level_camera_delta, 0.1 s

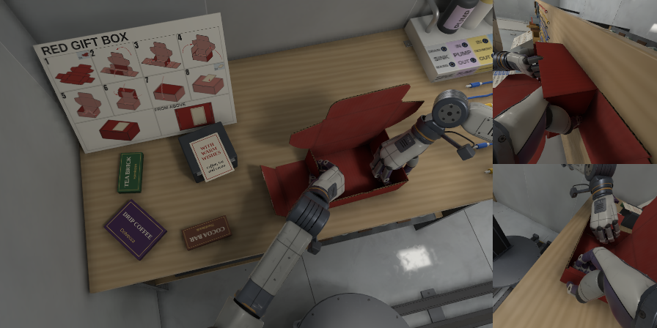R 381 888 316, 17 95 -26, -96 9 -28, 18, tips 16 33 122, 21 65 125, 4 66 124, -12 73 121, -27 66 109. L 185 904 325, -24 72 65, -96 -8 -27, 0, tips 14 -38 124, 17 -50 124, 6 -50 126, -12 -48 121, -28 -48 109. Base. Camera 921, 0 93 37, 100 0 0

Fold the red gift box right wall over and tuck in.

R502506504500500495482t499513496i499489497m500493498r500499501l500498500 L495517499505502501500t505466483i503515493m499510494r501502499l500500500 B500500500
